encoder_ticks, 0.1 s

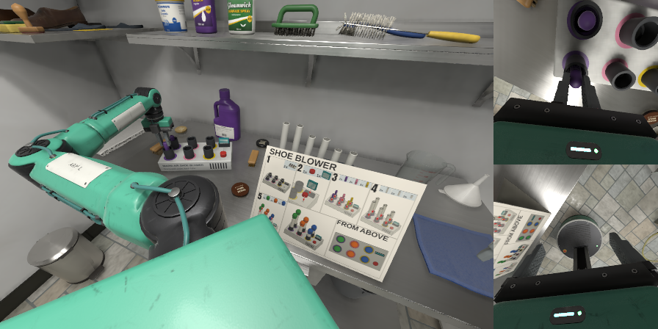R joints 111 25 -91 105 -70 92 -100, 499 -38 287, 0 0 -100, 0 -100 0, 110. L joints 95 134 -88 84 87 -94 17, 34 849 140, 1 0 -100, 92 -39 1, 20. Torso joints 683. Base. Head 65 40. Camera 88 80 583, 32 69 -65, 91 -42 0
3309,2334,1009,3245,1254,3099,914,110,3128,3574,1042,3009,3034,977,2241,20,683,0,0,2048,2786,2506

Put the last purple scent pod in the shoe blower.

3308,2334,1009,3246,1253,3098,914,110,3141,3576,1020,3010,3027,990,2241,0,684,0,0,2048,2786,2506
